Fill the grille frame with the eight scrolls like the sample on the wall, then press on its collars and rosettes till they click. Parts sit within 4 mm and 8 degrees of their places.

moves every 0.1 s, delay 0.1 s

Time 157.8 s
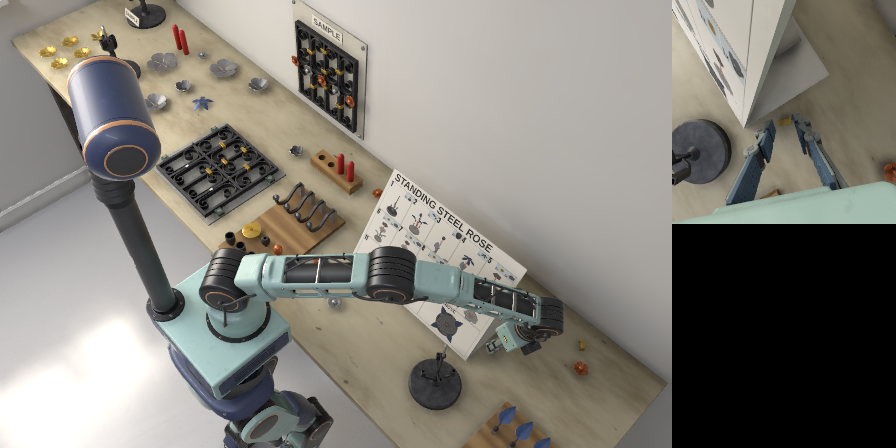C553 R599855425488596525591500542033e525757411

R500508500500499500500
R500510500
R501508501
R500506501
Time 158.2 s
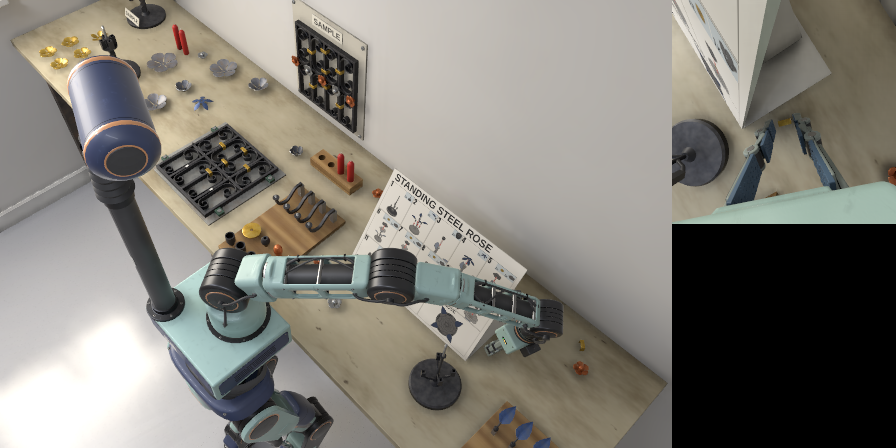C553 R599858424488596525590500543033e526758411

R500504500
hold
hold
R500500500499500500467
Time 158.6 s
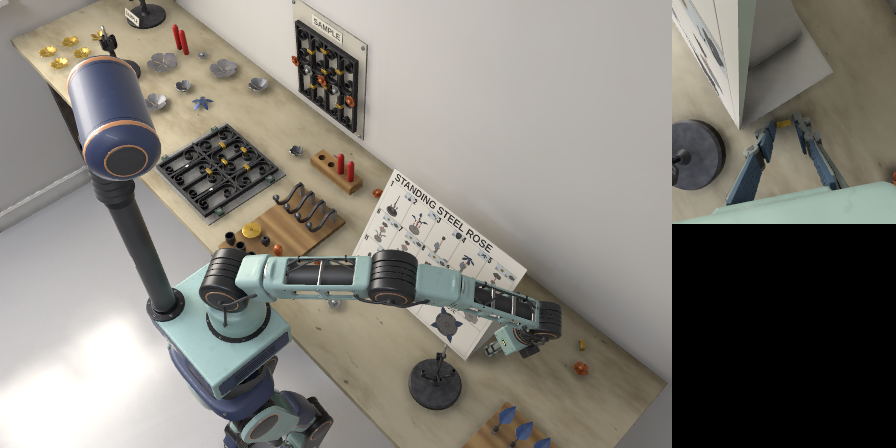C553 R599860425488596525590500543033e526760411

hold
R500500500500500500500
hold
hold
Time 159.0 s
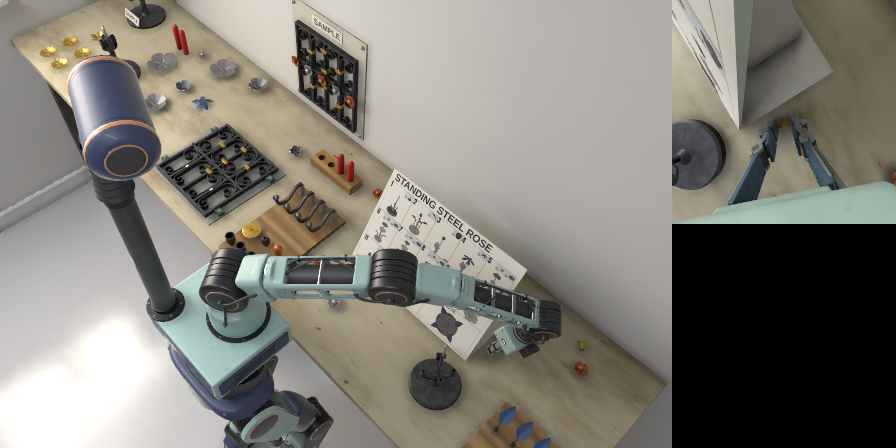C553 R599860425488596524590500543023e526759411

hold
hold
hold
R499489499
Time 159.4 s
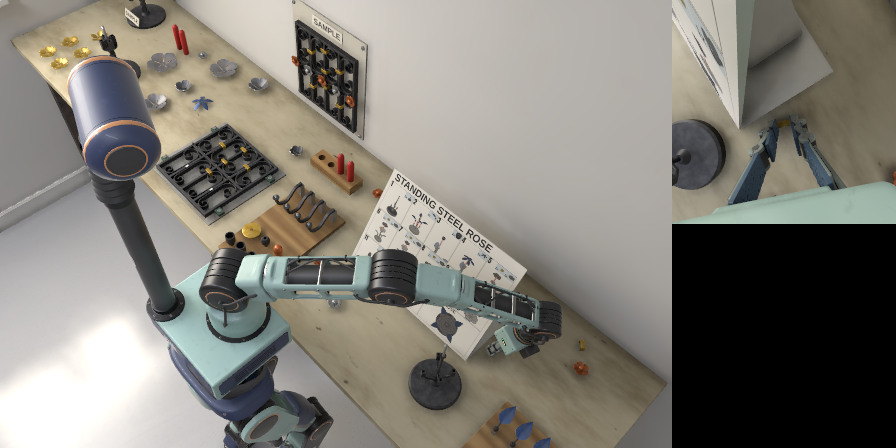C553 R599860425488596525590500543022e526759411

R498475497
R493460489500502500500
R485453481500504500500
R473451480500505500500
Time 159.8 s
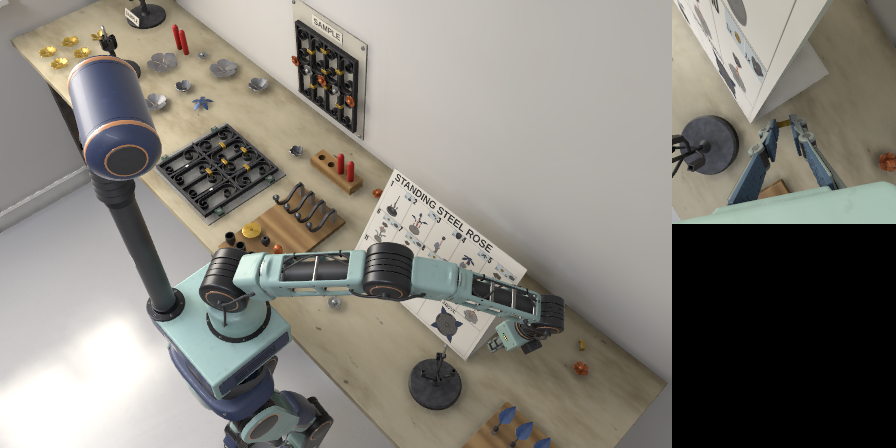C553 R597847421489596525591500541022e523753410

R462455487500507501500
R453465503500508501500
R448475519500509501500
R447485531500508502500
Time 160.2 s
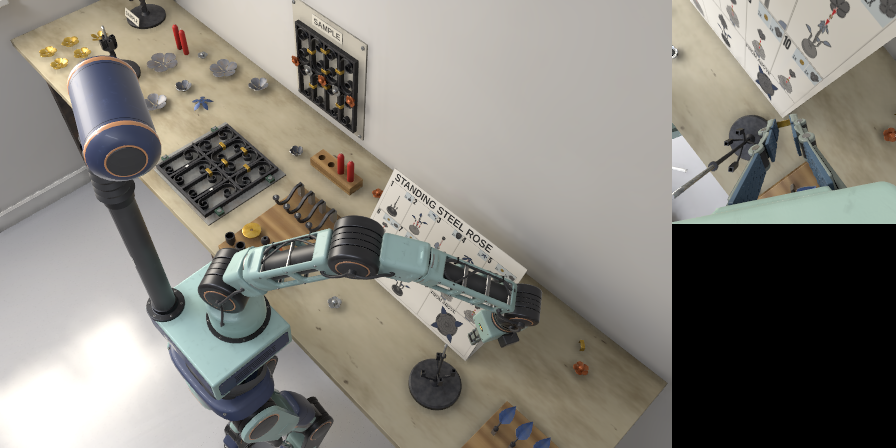C553 R580830419493596526595499530022e508729408

R449491538500508502500
R451495542500508501500
R452496544500508501500
R452497545501508501500
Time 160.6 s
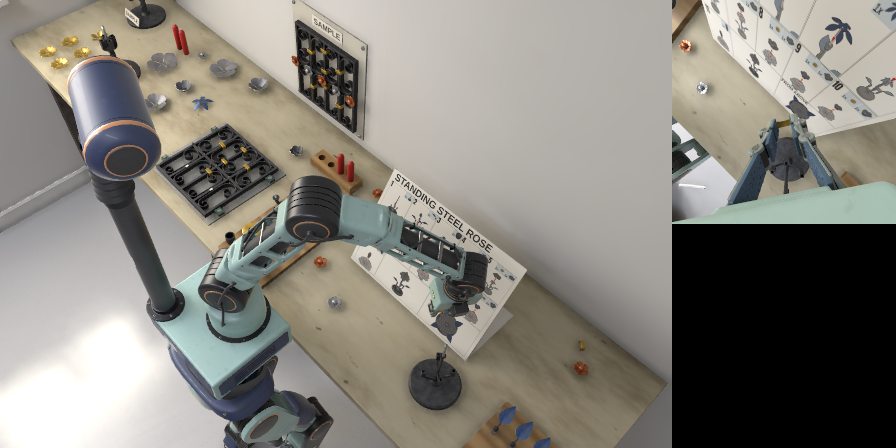C553 R558826435496596526598499518022e490712415

R453498544501508501500
R454498544500509501500
R453499545500509501500
R453499544500509501500
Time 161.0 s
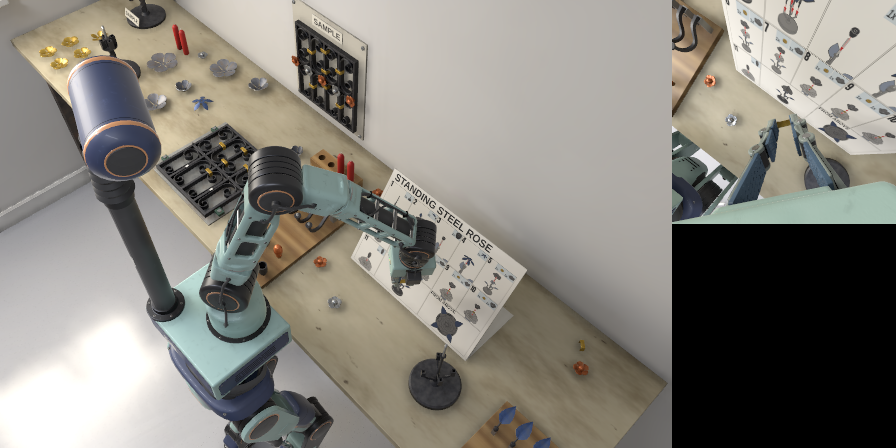C553 R535826458500596527600500502022e469702426

R454499543501509501500
R453500544501510500500
R453500543500510500500
R451501543500510501500
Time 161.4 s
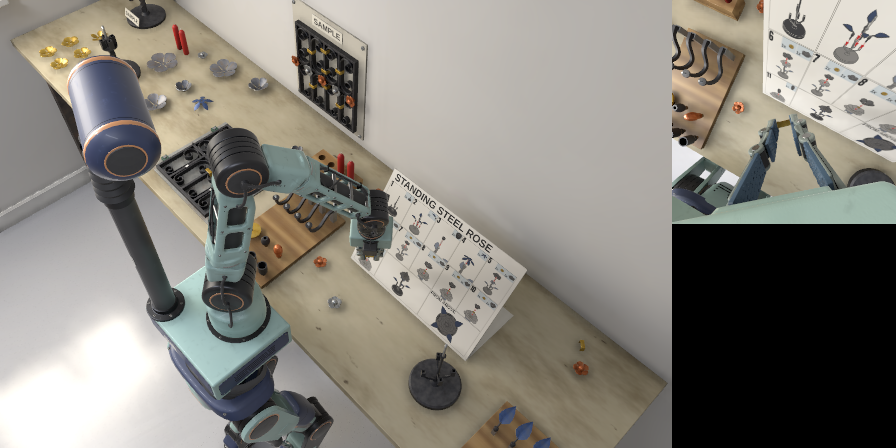C553 R517826474504596527599499490022e457699430

R451501543501509501500
R451502542501509501500
R452503542501510501500
R451504542501510500500
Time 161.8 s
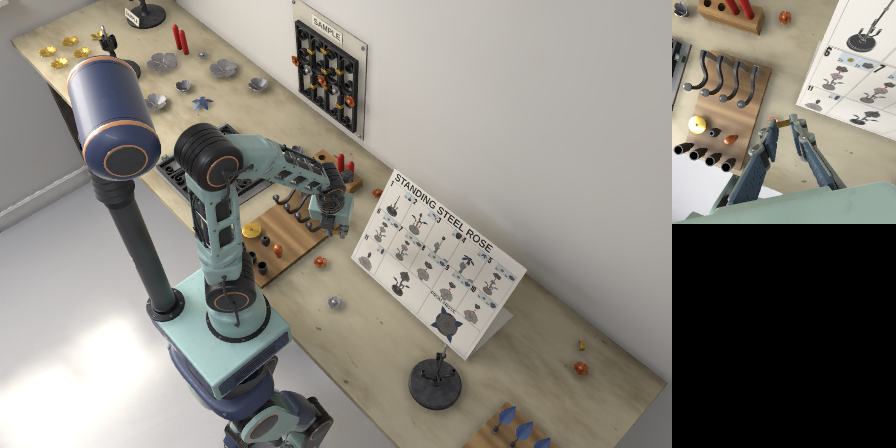C553 R496826492507596526597499475022e445698432

R451504541501509501500
R455503537501508501500
R459504535501508501500
R462505532501507501500
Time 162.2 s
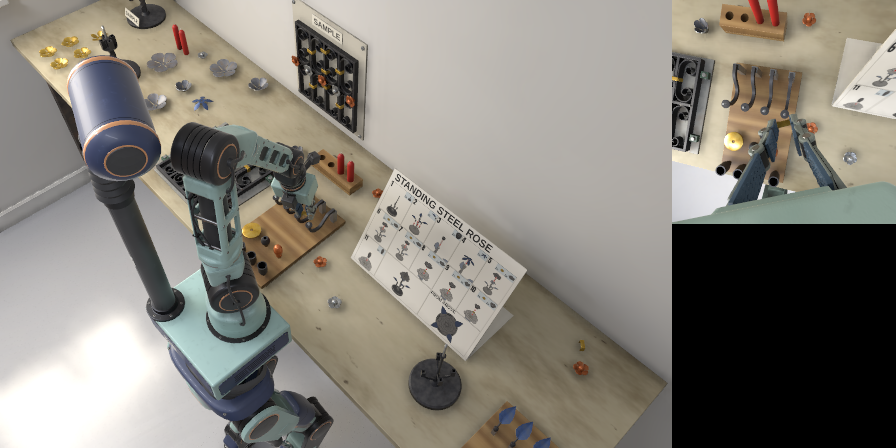C553 R474828511512596525592499461022e445698436

R461506531501507501500
R460506531500508501500
R457507533500508501500
R452508536500509501500
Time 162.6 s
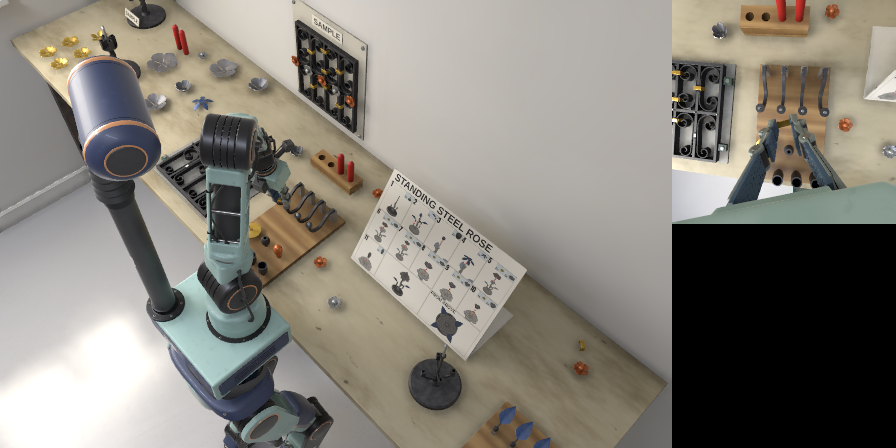C553 R458830522513596524588499453022e452699443

R449509538501509500500
R448510538501509500500
R447511538501508500500
R448510537501508500500e487524548
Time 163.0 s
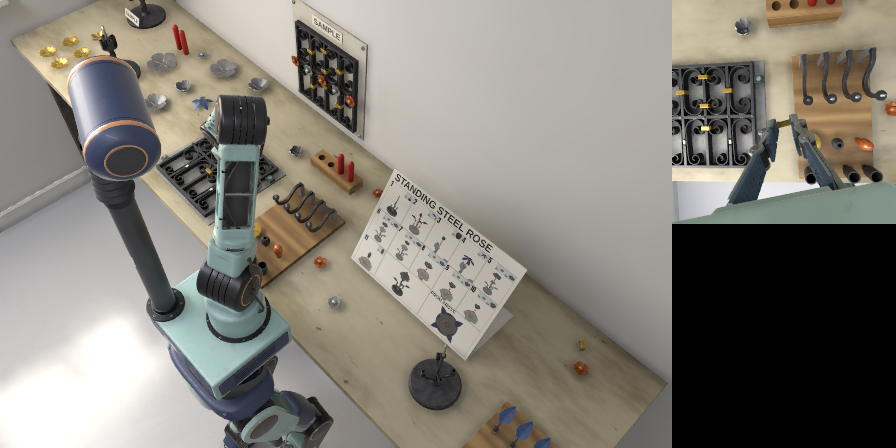C553 R436834539517596521581499441022e455706464

R449510536501507501500
R448511537501507501500
R448511537501506500500
R448511536501505500500
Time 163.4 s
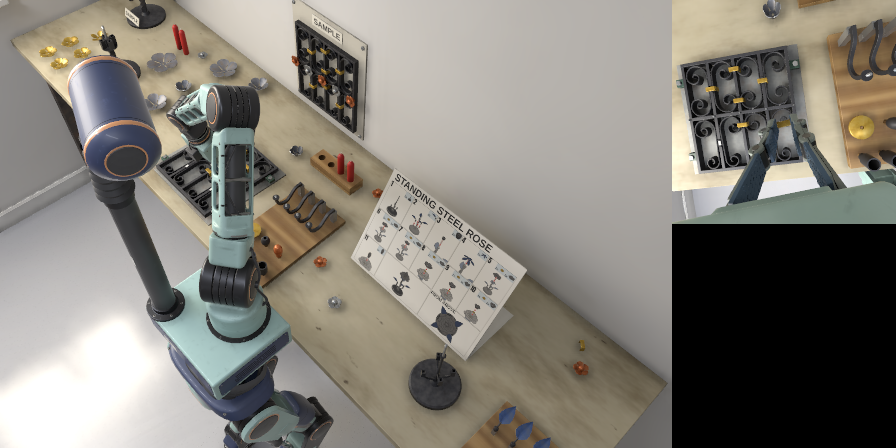C553 R411840557519596519573499432022e444721489

R448512536501505501500e469537534
R449513537501505501500e467540531
R452515535501504500500e466542526
R458518530502503500500
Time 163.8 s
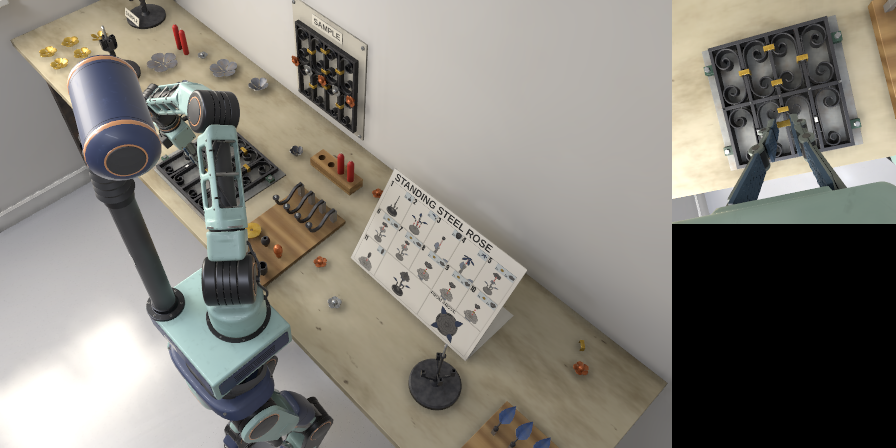C553 R389845573521596517568498427022e429740503

R472519521
R485518512
R495511505501500501500
hold
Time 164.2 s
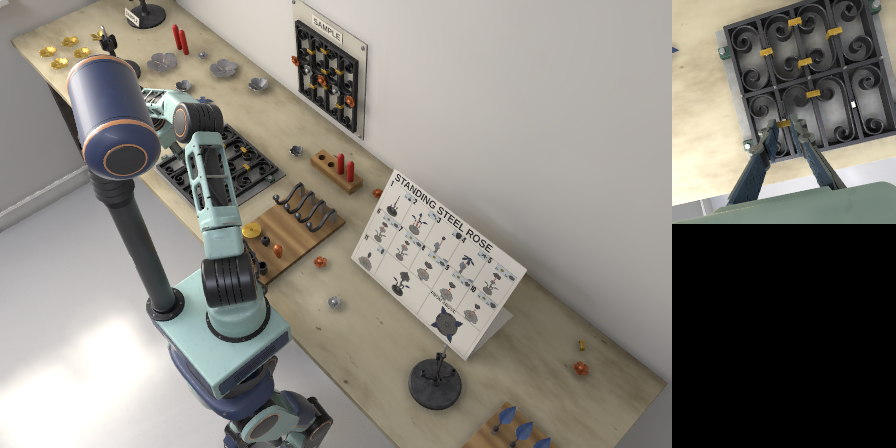C553 R381853579521596518567499426022e421750507

hold
hold
hold
R501502499
R502504499
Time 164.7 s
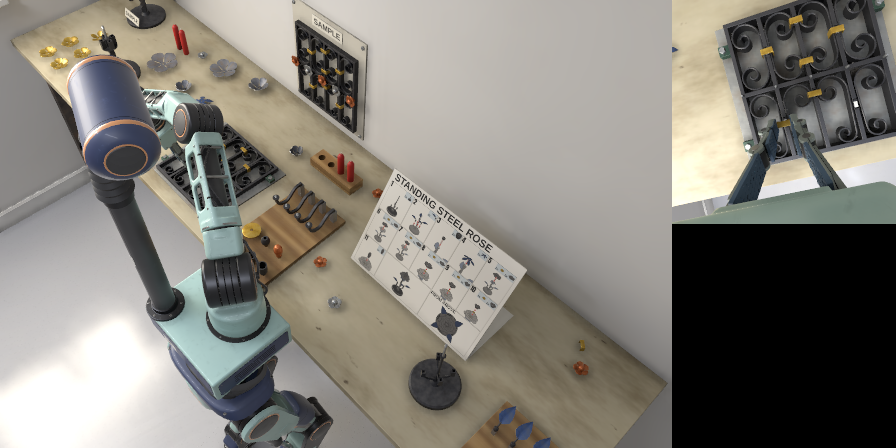C553 R381853579521596519567500426022e421750507

R502505500
R501505500
R500507500
R500509500
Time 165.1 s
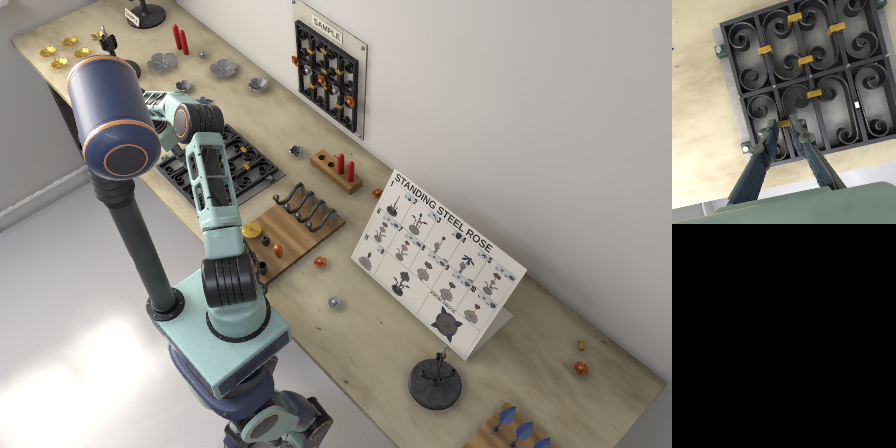C553 R381855578521596519567500426022e421751507

hold
R500502500
hold
hold
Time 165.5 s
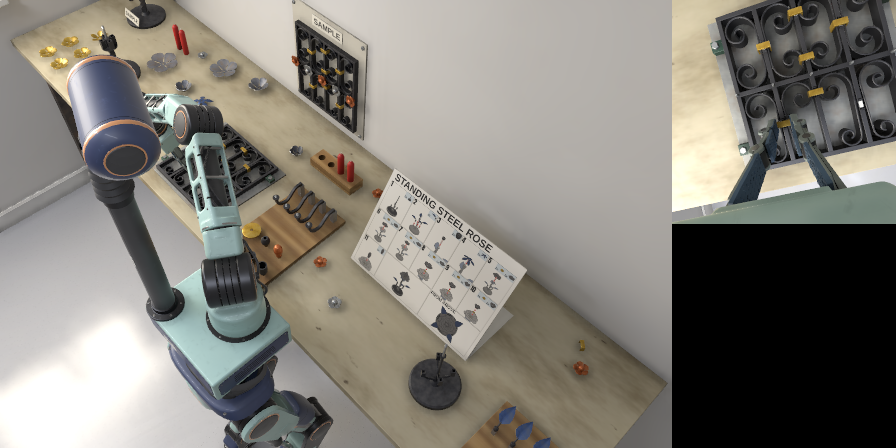C553 R381857578521596519567500426022e421752508

R501500500500500500510
R501500500500500500507
hold
hold
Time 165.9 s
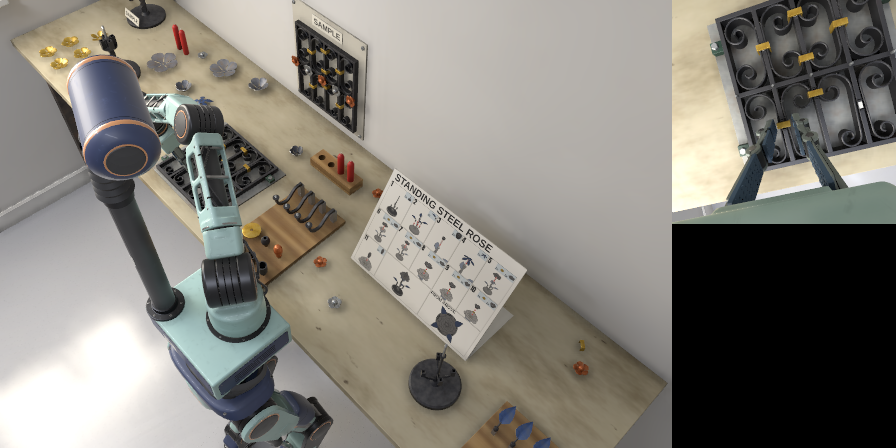C553 R382857578521596519567500426029e421751508

R499500500
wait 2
R500495500
R500491500499500501500
R501493501495500506500
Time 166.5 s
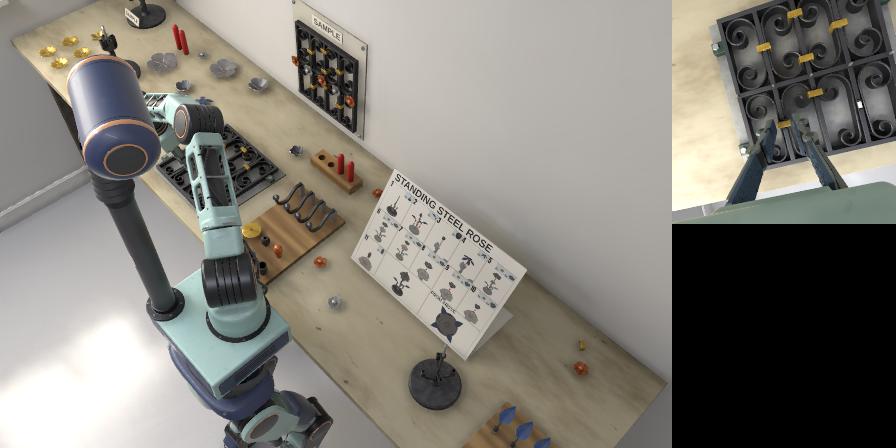C553 R381856578520596518567500426029e421751508

R502498502490500511483
R503501503487500514500
R502502502488500514500
R501503501493500508500
